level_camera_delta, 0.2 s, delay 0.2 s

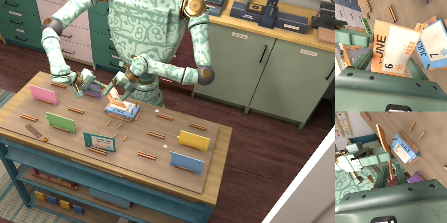R -222 957 1046, 67 65 35, -58 76 -31, 24. L -159 995 1040, -59 76 -29, 68 65 34, 94. Base. Camera 1166, 7 72 69, 100 -10 0

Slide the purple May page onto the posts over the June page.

R457510541479478518512 L503511510510487491499 B500500500
